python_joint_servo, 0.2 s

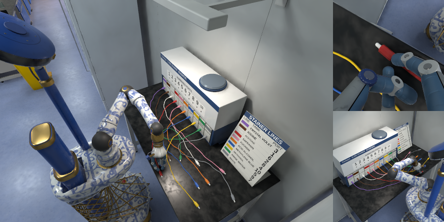R joints -47 71 -90 135 -121 -49 16, 307 -227 870, -19 -48 -86, 4 87 -49, 21, tips 0 28 103, 12 7 147, -12 7 147. Torso joints 481. Base. Camera 114 -739 1892, 31 64 -70, 88 -47 -3
arm.servo_j([-0.820, 1.238, -1.576, 2.365, -2.105, -0.861, 0.282])
arm.gripper.move(0.021)
arm.move_thumb(0.000, 0.028, 0.103)
arm.move_index(0.012, 0.007, 0.147)
arm.move_middle(-0.012, 0.007, 0.147)
torso.move(0.481)
base.move(0.000, 0.000, 0.000)

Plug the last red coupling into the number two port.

arm.servo_j([-0.809, 1.260, -1.555, 2.352, -2.119, -0.872, 0.297])
